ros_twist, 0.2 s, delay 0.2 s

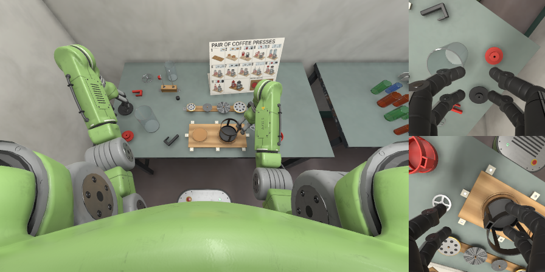R 457 -219 151, 1 0 -100, -50 87 0, 78, tips 19 -48 147, 18 46 147, -18 46 147, -18 -46 147. L 482 376 260, 0 0 -100, -50 87 0, 31, tips 19 24 147, 18 -23 147, -18 -24 147, -18 24 146. Base. Head 0 66. Camera 93 1 847, 40 0 -91, 0 -100 0

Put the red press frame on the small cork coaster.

right_twist: {linear: {x: -0.013, y: -0.118, z: -0.012}, angular: {x: 0.01, y: 0.00, z: -1.42}}
right_gripper: {position: 0.080}
right_thumb: {thumb_x: 0.000, thumb_y: 0.000, thumb_z: 0.000}
right_index: {index_x: 0.000, index_y: 0.000, index_z: 0.000}
right_middle: {middle_x: 0.000, middle_y: 0.000, middle_z: 0.000}
right_ring: {ring_x: 0.000, ring_y: 0.000, ring_z: 0.000}
left_twist: {linear: {x: 0.000, y: -0.002, z: 0.000}, angular: {x: 0.00, y: 0.00, z: 0.00}}
left_gripper: {position: 0.032}
left_thumb: {thumb_x: 0.000, thumb_y: 0.000, thumb_z: 0.000}
left_index: {index_x: 0.000, index_y: 0.000, index_z: 0.000}
left_middle: {middle_x: 0.000, middle_y: 0.000, middle_z: 0.000}
left_ring: {ring_x: 0.000, ring_y: 0.000, ring_z: 0.000}
cmd_vel: {linear: {x: 0.000, y: 0.000}, angular: {z: 0.00}}
head: {pan: 0.00, tilt: 0.00}
